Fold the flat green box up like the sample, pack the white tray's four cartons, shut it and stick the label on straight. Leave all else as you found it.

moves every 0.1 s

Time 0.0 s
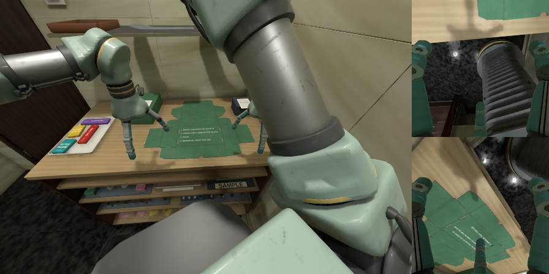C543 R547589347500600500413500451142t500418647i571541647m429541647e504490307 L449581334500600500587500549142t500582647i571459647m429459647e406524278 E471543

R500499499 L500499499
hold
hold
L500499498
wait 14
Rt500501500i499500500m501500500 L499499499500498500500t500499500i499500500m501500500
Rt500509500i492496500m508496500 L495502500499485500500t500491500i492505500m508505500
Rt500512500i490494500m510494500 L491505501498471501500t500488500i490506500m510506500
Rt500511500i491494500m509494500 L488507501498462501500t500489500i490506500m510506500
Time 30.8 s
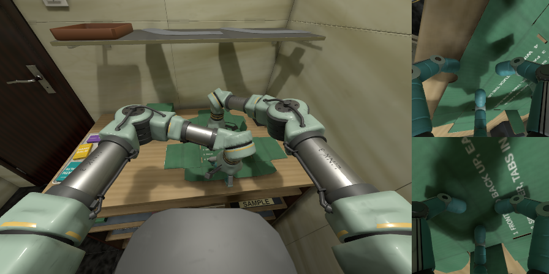C543 R514631382500600502419501441045t500470633i526516632m474515632e555557326 L521625331497595530409485538052t500532633i534480636m473484633e454561325 E500543

Rt500495504i515510507 L499486512i477514488
Ri515510507m496506505 L499484514i476514487
Rt500494504m496507505 L498484516i475515486
Ri515509507 L498485519i475515486
Rm496508505 L497487520i476514488
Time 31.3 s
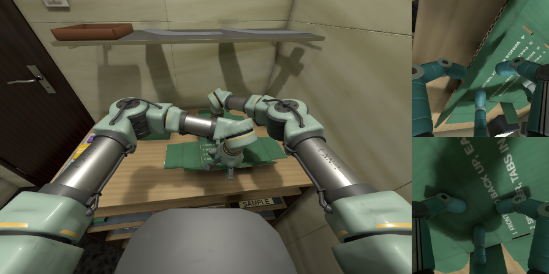C543 R514631382500600502419501441047t500468633i528518632m473514633e555557326 L521617335497595530409485538041t500532633i520489625m473484633e454556326 E500543

Ri515508507 L496491517i482510493
Ri514507507 L493499495503500501500i497501502
Ri514506508m496509505 L490505472506500501500i513492510
R501521495t500494504 L486516466i517490511
R501518496 L484525474i515491508
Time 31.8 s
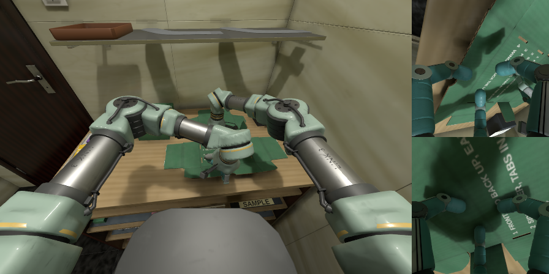C543 R514630381500600501419500442048t500469633i529518632m473515632e555557326 L516619329496593536409482537042t500532633i521488631m473484633e452555325 E500543

R501516498i513505508m496509505 L485528487i509495503
R500515499t500494503 L487524495
R501515499i513504508 L492514504
R501515498i511503507m494508504 L495506510500500500500
Rt500496502m494507504 L498501515
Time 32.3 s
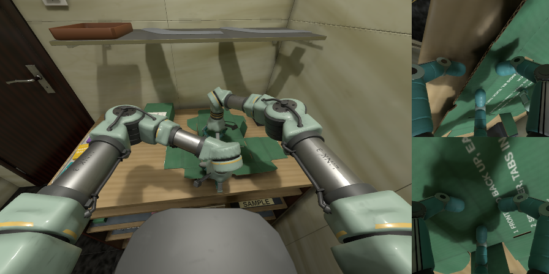C543 R514630381500600500419500441050t500467634i530518633m474517633e554557325 L512627328496593536409482537047t500532633i527485632m473484633e448561325 E500543

Ri510502507m493506504 L498498516
Rt500499502i504500505m495503503 L499490514
Rt500503500i496496500m501497500 L499482512
Rt500506498i491494497m505495497 L499476513
Rt500507498i490493497m507494497 L498475516
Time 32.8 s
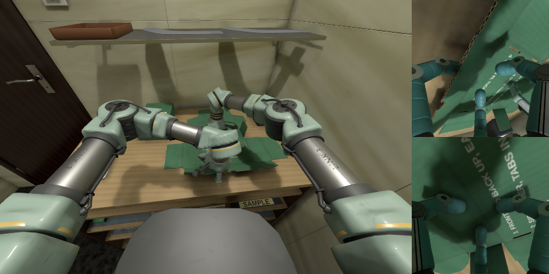C543 R514631381500600500419500441043t500470631i526515631m476515631e554557325 L511621335496593536409482537048t500532633i529483633m473484633e445558325 E500543

Ri492495498m505495498 L498476522
Rt500502501i497498501m501498500 L497479527
Rt500499501i501500502m498500501 L495484532i496502499
Rt500498502i503502504m497501502 L494490535i494503499
Ri505503504m496502502 L493498535502500500500i492504499
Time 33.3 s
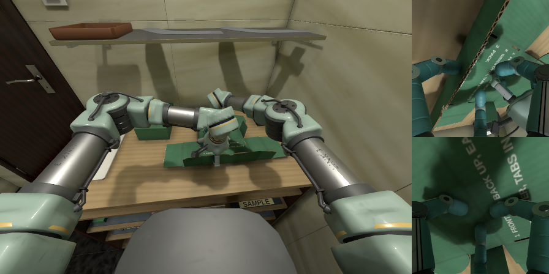C543 R514631381500600501419501441034t500472630i520512628m479513629e554557325 L509614348496593535409482537051t500532633i532481633m473484633e442552325 E500543

Rt500498503 L492504532505500500500i492505498
Rt500497503m495502503 L491508527509500501500i491506498
Ri506503505m495502503 L491508522511500501500i491507497e497502500
L493506513509500501500i491506497e499500500
L496502504504500500500i494505498e500498500
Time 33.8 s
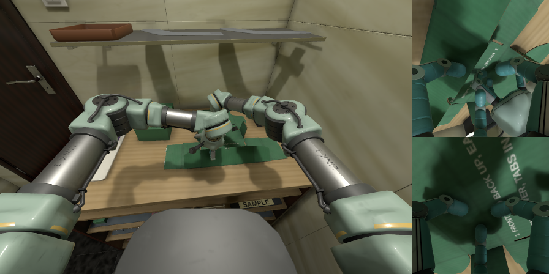C543 R514632381500600501419501441035t500473629i521512629m479513629e554558325 L506617357495589546409477535046t500532633i526484632m473484633e440553325 E500543

L497497490498500500500e497491499
R500509497 L497490477493500499500i497504499
R500505498 L497490463490500499500
R501497500 L497491456490500499500i501501501
R507480500t500496503 L494491465493500500500i502500501
